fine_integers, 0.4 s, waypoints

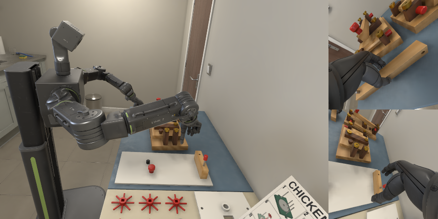R 540 -420 1072, 0 0 -100, 76 65 0, 66, tips 13 0 104, 20 78 105, 5 78 105, -8 33 56, -17 32 50. L 479 230 881, 0 -1 -100, -100 8 0, 22, tips 13 -21 104, 20 -56 105, 5 -56 105, -8 -33 50, -18 -34 45. Base. Camera 218 -985 1469, 32 85 -41, 95 -31 10
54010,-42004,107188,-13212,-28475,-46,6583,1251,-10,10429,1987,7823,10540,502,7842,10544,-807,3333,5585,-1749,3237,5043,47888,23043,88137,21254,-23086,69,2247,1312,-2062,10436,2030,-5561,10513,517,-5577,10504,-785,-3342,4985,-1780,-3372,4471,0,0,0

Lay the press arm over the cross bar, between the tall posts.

54002,-42010,107184,-13212,-28474,-46,6625,1292,-68,10486,1992,7822,10581,500,7856,10545,-813,3332,5588,-1731,3238,5053,48114,22407,91382,21303,-23139,101,751,1509,-4394,9639,1876,-4274,10120,462,-4383,10011,-882,-3437,4774,-1791,-3512,4272,2,4,3
